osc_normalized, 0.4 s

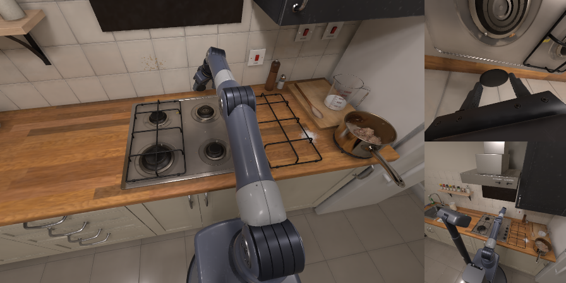R 837 62 97, 41 28 -87, -56 83 0, 61. Base. Head -10 52. Camera 17 141 675, 61 -11 -79, -17 -99 0

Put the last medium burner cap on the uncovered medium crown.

[-0.196, 0.086, 0.002, 0.000, 0.004, -0.250, 0.09, 0.000, 0.000, 0.000, 0.000, 0.000]
